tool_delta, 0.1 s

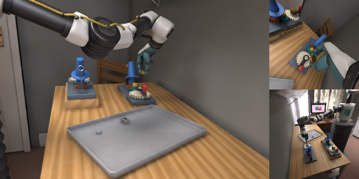R 51 201 949, 0 100 0, -46 0 89, 21, tips 15 28 124, 24 63 125, 6 65 126, -11 43 56, -22 42 51. Base. Camera 354, 1 29 96, 100 -4 0

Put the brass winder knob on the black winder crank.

R500500500500500500485t501516495i499492498m499491497r500500500l501500500 B491489523
